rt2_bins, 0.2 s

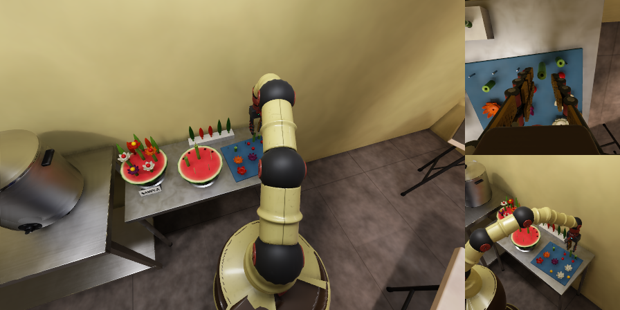R 616 -470 121, 1 -1 -100, -34 -94 0, 31. Camera 38 141 983, 47 -36 -81, -60 -80 0

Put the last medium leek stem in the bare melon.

0 128 128 119 128 128 128 196
